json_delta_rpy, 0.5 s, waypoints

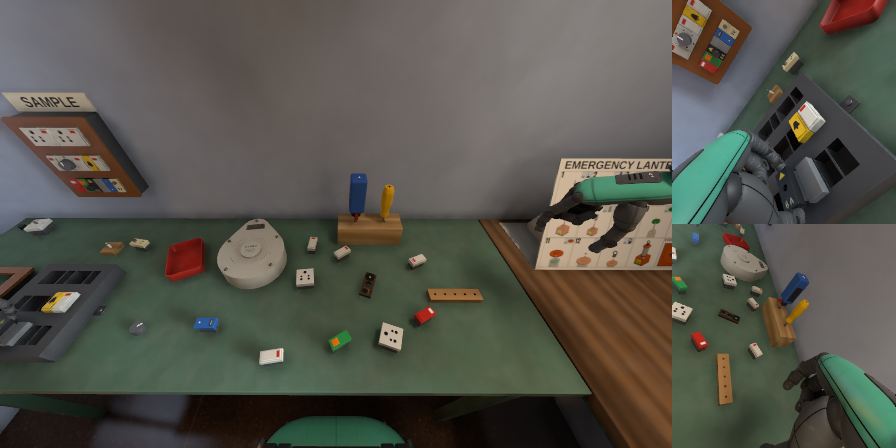R 412 -422 238, -2 -1 -100, 64 77 -2, 43, tips 15 7 125, 15 87 125, 6 44 74, -10 40 66, -22 39 59. L 310 694 64, 1 24 -97, -100 1 -1, 26, tips 15 -18 124, 16 -72 125, 6 -45 62, -10 -43 56, -22 -41 51. Base. Head 0 38. Camera 133 0 536, 72 0 -70, 0 -100 0

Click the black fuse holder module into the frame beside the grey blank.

{"right": {"grip": 0.46, "thumb": {"thumb_x": 0.0, "thumb_y": 0.2, "thumb_z": 0.0}, "index": {"index_x": 0.0, "index_y": 0.1, "index_z": 0.0}, "middle": {"middle_x": 0.0, "middle_y": 0.0, "middle_z": 0.1}, "little": {"little_x": 0.2, "little_y": 0.6, "little_z": -0.2}}, "left": {"position": {"x": 0.3, "y": 0.0, "z": -4.3}, "grip": 0.30, "thumb": {"thumb_x": -0.3, "thumb_y": 2.9, "thumb_z": 0.2}, "index": {"index_x": -0.3, "index_y": -3.2, "index_z": 0.2}, "middle": {"middle_x": 0.0, "middle_y": 0.8, "middle_z": 0.5}, "ring": {"ring_x": -0.1, "ring_y": -0.3, "ring_z": -0.2}, "little": {"little_x": 0.7, "little_y": 0.9, "little_z": 0.7}}, "base": {"forward": 0.0, "left": -0.1, "turn_left": 0.0}}
